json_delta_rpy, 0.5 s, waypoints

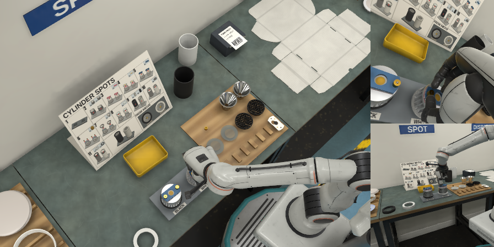R 489 217 89, -2 0 -100, 92 -38 -2, 7, tips 24 46 155, 25 87 156, 9 62 105, -14 57 94, -31 56 84. Base. Camera 214 678 1566, 26 -36 -89, -76 -65 4

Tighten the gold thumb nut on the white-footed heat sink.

{"arm": {"position": {"x": 1.7, "y": 0.1, "z": 1.0}, "rotation": {"roll": 0.7, "pitch": -0.9, "yaw": 35.0}, "thumb": {"thumb_x": 0.1, "thumb_y": 0.1, "thumb_z": 0.0}, "index": {"index_x": -0.3, "index_y": -0.5, "index_z": -0.2}, "middle": {"middle_x": -0.1, "middle_y": 0.2, "middle_z": 0.4}, "ring": {"ring_x": 0.0, "ring_y": 0.0, "ring_z": 0.2}, "little": {"little_x": 1.1, "little_y": 0.4, "little_z": -0.4}}, "base": {"forward": 0.0, "left": 0.1, "turn_left": 0.0}}
